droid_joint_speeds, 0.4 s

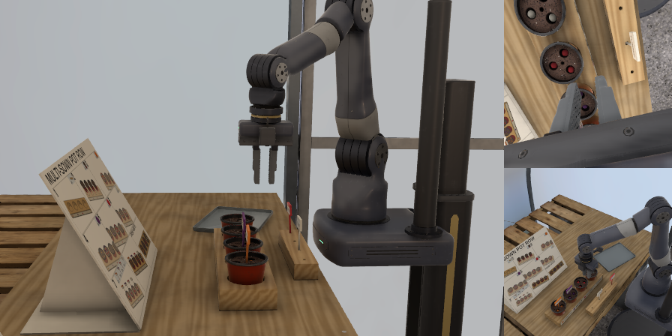R joints -44 20 90 -2 72 136, 347 272 196, 0 -4 -100, -100 2 0, 20. Torso joints 514. Base. Camera 501 1541 447, -10 -98 -18, -100 10 2

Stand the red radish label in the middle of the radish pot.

[0.24, -0.57, 0.78, 0.04, -0.27, -0.25, 0.82, 0.000, 0.000, 0.000, 0.000]
